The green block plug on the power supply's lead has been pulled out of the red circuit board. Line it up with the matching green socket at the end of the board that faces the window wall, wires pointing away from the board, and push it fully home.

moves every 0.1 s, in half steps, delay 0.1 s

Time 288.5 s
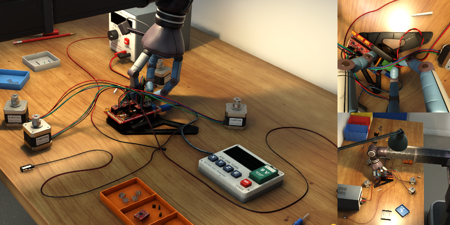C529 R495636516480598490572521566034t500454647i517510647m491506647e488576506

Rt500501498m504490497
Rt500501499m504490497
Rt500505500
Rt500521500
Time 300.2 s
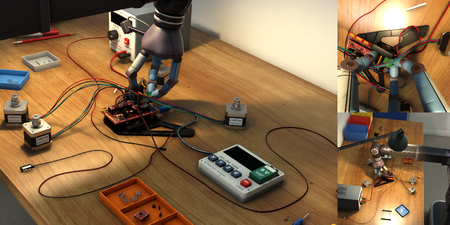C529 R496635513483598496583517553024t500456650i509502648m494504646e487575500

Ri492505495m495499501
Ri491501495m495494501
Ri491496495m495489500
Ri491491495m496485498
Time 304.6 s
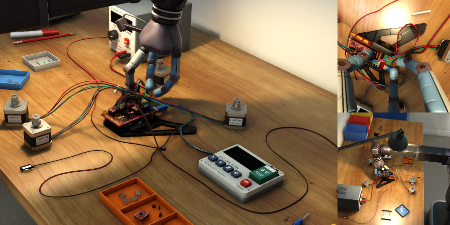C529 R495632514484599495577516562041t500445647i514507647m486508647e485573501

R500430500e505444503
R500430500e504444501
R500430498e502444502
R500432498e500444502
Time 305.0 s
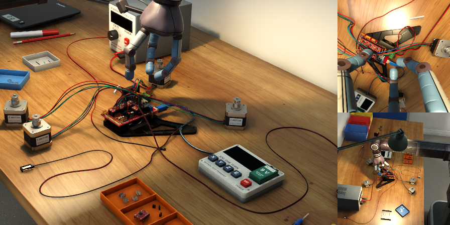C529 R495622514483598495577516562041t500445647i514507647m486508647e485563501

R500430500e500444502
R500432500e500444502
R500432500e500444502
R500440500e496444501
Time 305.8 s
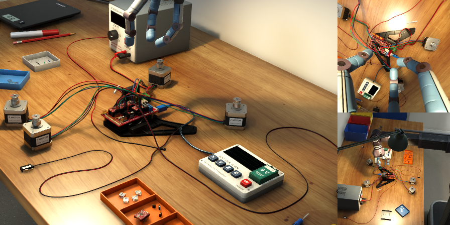C529 R495605513484599495577516562041t500445647i514507647m486508647e485544501

R500500500
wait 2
Rt500514500i516510500m484509500
Rt500509500i522513500m478513500
Rt500501500i527516500m473516500
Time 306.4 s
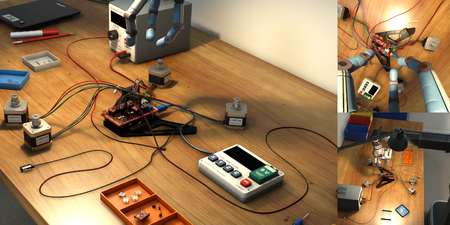C529 R495605513484599495577516562046t500452647i520511647m480511647e485544501

Rt500489500i522513500m479512500
Rt500484500i522513500m478513499
Rt500483499i520512499m480511499
Rt500482499i518510499m481511499
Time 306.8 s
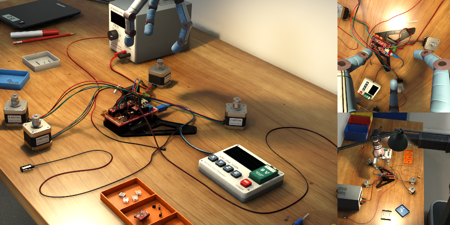C529 R495605513484599495577516562097t500441647i548528647m452528647e485544501

Rt500483500i517510499m484509500
Rt500487501i514508500m487508500
Rm491505500
Rt500497500
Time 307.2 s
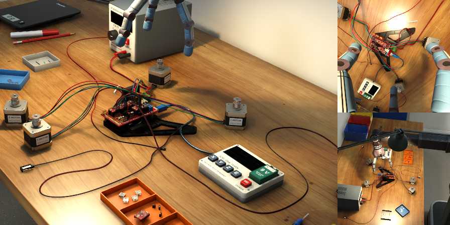C529 R495605513484599495577516562142t500421647i570540647m431540647e485544501

Rt500497500
Rt500497499
Rt500499500
hold
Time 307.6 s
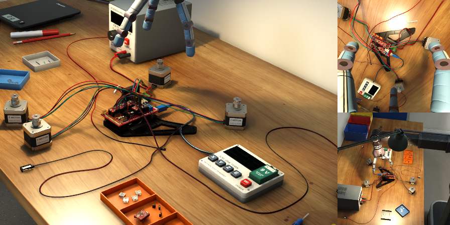C529 R495605513484599495577516562142t500418647i571541647m429541647e485544501

hold
hold
hold
hold
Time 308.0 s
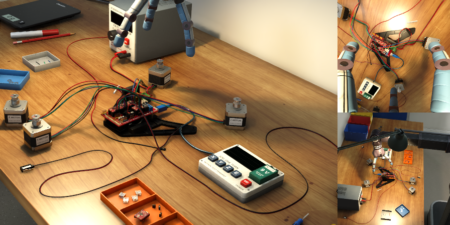C529 R495605513484599495577516562142t500418647i571541647m429541647e485544501

hold
hold
hold
hold
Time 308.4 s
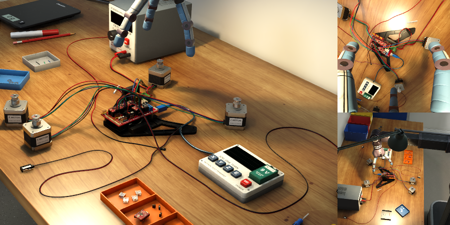C529 R495605513484599495577516562142t500418647i571541647m429541647e485544501

done
